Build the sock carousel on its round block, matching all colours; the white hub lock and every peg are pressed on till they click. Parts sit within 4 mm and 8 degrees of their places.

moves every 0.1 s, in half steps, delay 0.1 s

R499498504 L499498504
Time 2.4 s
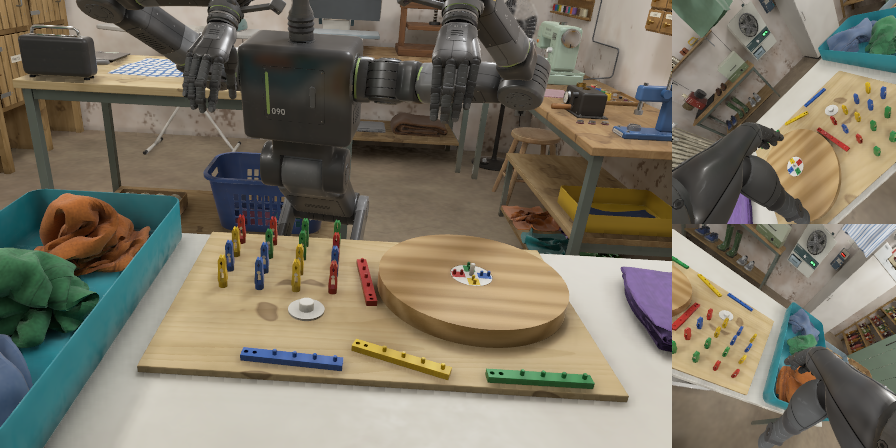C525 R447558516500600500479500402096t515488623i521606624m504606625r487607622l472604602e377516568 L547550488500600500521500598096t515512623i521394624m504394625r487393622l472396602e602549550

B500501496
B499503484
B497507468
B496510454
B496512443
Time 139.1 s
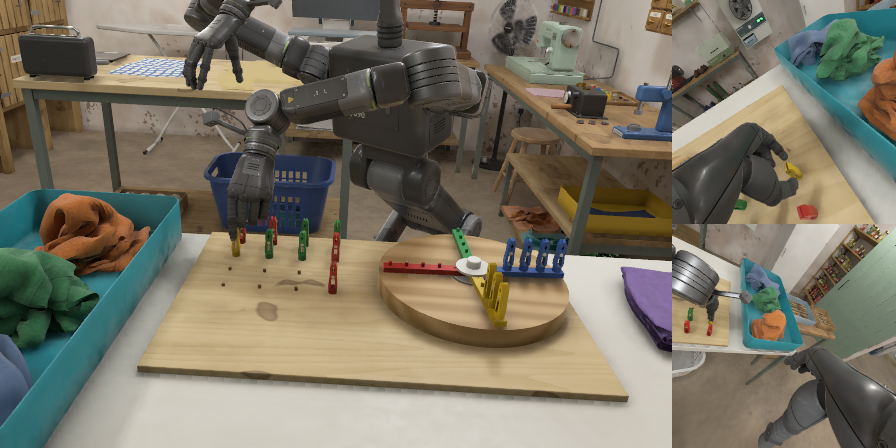C525 R438558560500600500438500422096t515488623i521606624m504606625r487607622l472604602e415529646 L459611481485599500504500600014t515474625i515433626m507457574r490460566l479461559e543542499

L504526500t500495500i501506500
L502514501t500495500i501506500
Lt500495500i501506500
L502500501t499495500i500506500
Lt499495500i500506500
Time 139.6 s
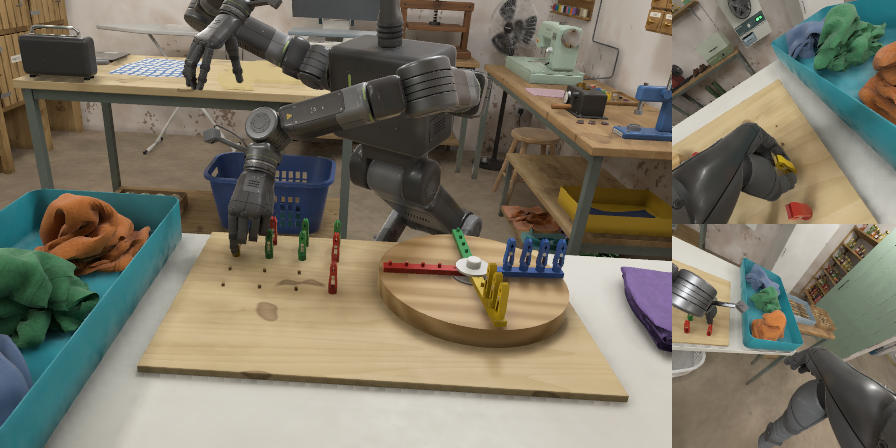C525 R438558560500600500438500422096t515488623i521606624m504606625r487607622l472604602e415529646 L459617481485599500503501600002t515467625i516441626m507457574r490460566l479461559e543544499

Lt500495500i500501500
L502496501t500496498i501507497
L504484501t501491496i502512495m500500497r500500498l500500498
L504466500t502488495i503516494r500500497
L510442497500498500500t502487495i503514495m500500497l501500497e512468503
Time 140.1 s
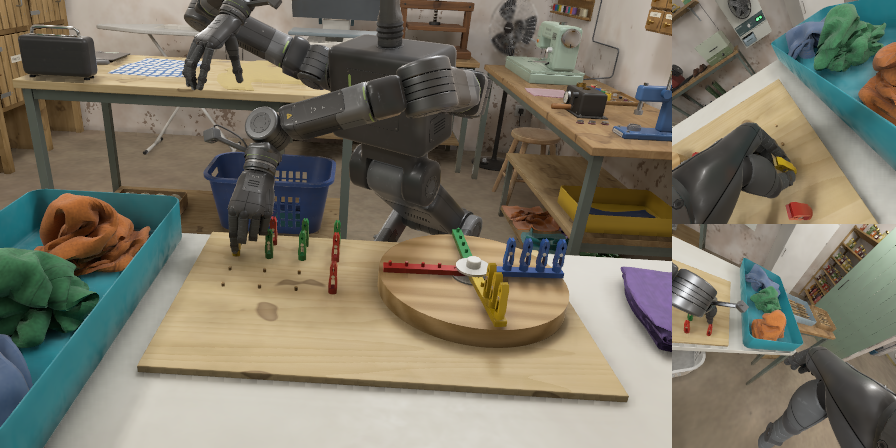C525 R438558560500600500438500422096t515488623i521606624m504606625r487607622l472604602e415529646 L459616481485599500503501600000t515465624i516443626m507457574r490460566l479461559e543544499

L522428494500492500500i502513495m500500497r500500497e521460502
L549424485500480500500t501487496m500500497r500500497l501499497e535454499
L580432474500468500500m500500497
L607454465500452500500m500500497r500500497l500500498
L622476461500440500500t502487496m500500497r500500497l500500498
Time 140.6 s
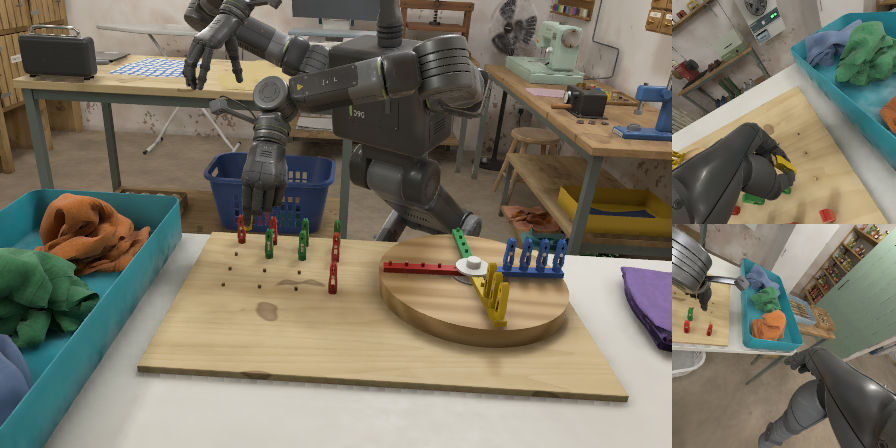C525 R438558560500600500438500422096t515488623i521606624m504606625r487607622l472604602e415529646 L470599477484599497488501599000t515465624i516444625m507456568r491460561l479460555e553534498

L627492458500436500500e556490488
L627498458498434499500m500500497r499499498l500499498e556492490
L625500458499434497500e551500491
L627502458501432498500e556504490
L627502458501432498500m500499498r500499499l500499499
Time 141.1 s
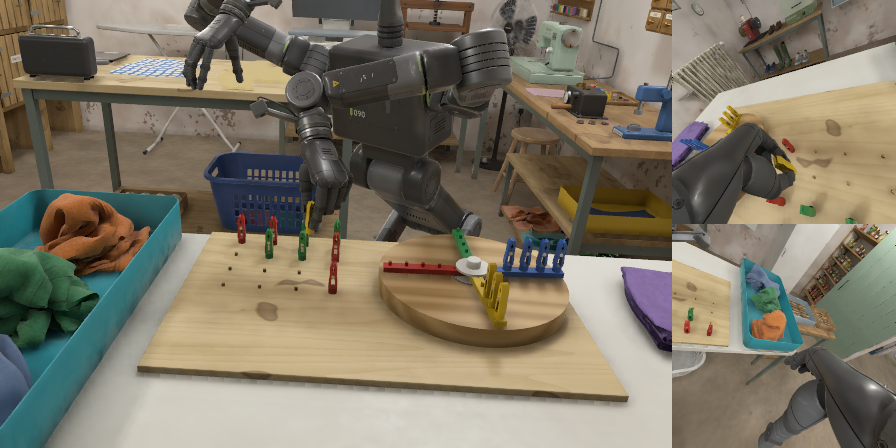C525 R438558560500600500438500422096t515488623i521606624m504606625r487607622l472604602e415529646 L500598466488599489438501579000t515465624i516444625m507456564r490459558l479459552e568533495

L627498458499432497500
L627504458499432497500
L623502457499432497500r500499499e555514496
L625500458501432498500e550510499
L625498458501436498500
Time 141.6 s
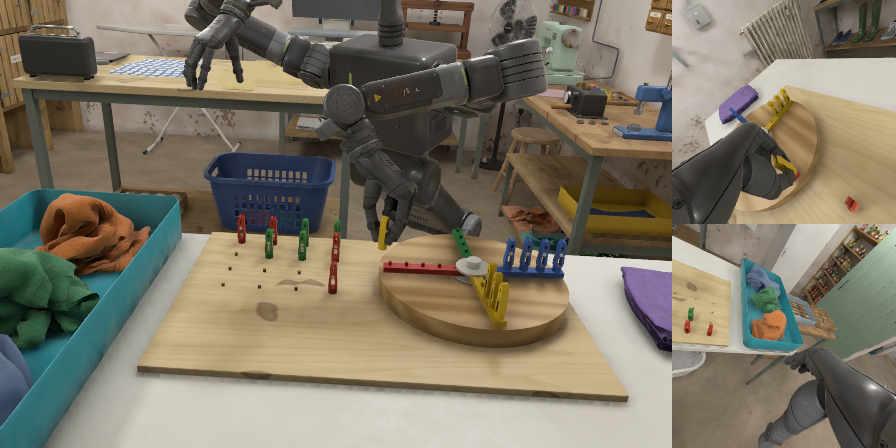C525 R438558560500600500438500422096t515488623i521606624m504606625r487607622l472604602e415529646 L530599455497599484405502533000t515465624i516444625m507455563r490458557l478459551e582536493

L620498458501444498500
L617500461499452497500
L601500468499468497500
L584502474498482499500e541506506
L557510482500492500500
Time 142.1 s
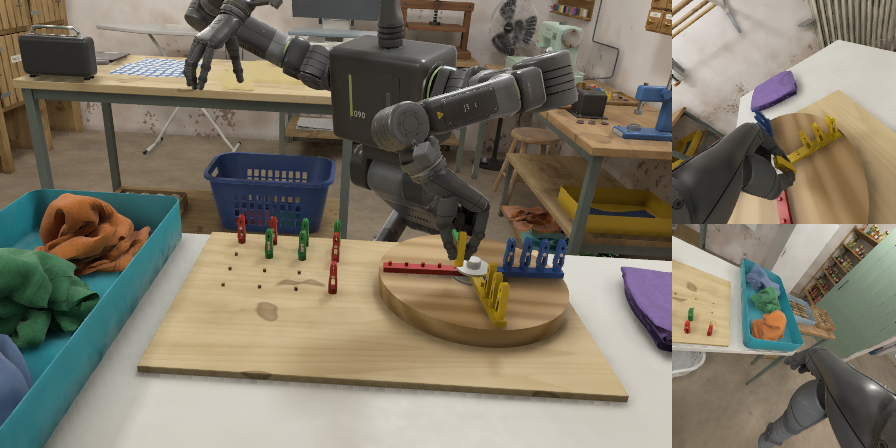C525 R438558560500600500438500422096t515488623i521606624m504606625r487607622l472604602e415529646 L558599445504599485400503493000t515465624i516444625m507455563r490458556l478459551e595539494

L534516490
L514514497
hold
hold
L501496503
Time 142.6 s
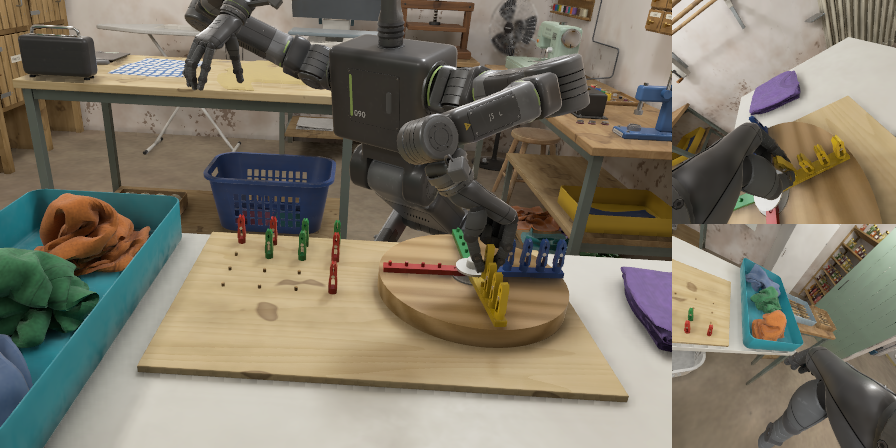C525 R438558560500600500438500422096t515488623i521606624m504606625r487607622l472604602e415529646 L564602443504599485400503491000t515465624i516444625m507455563r490458556l478459551e597540494

hold
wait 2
L499496504
hold
L497496503
hold
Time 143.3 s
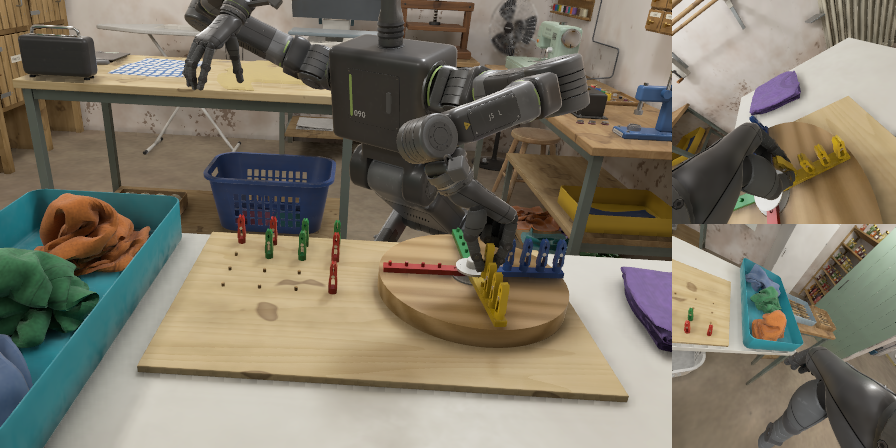C525 R438558560500600500438500422096t515488623i521606624m504606625r487607622l472604602e415529646 L564601443504599485400503491000t515465624i516444625m507455563r490458556l478459551e597540494

hold
L501498503
L501500503
L501506503502500501500
L500510500
L500512500
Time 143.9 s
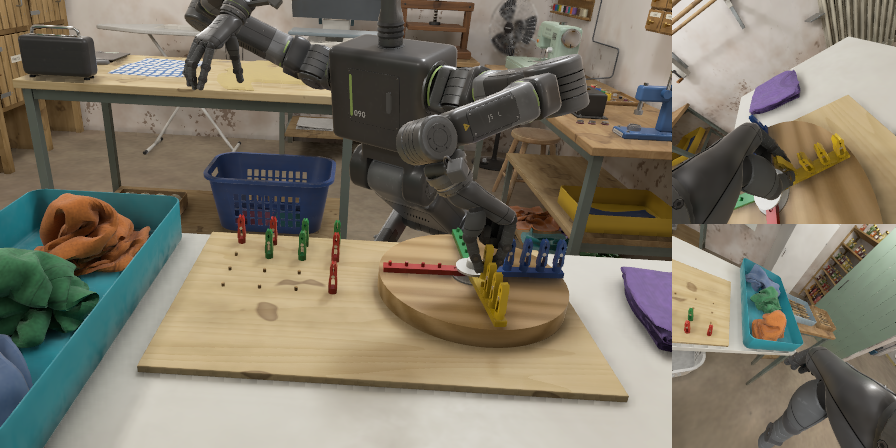C525 R438558560500600500438500422096t515488623i521606624m504606625r487607622l472604602e415529646 L564603443504599486400503491000t515465624i516444625m507455563r490458556l478459551e597540494

L499512502
L500514504
L501516503
L501520503
L502522501
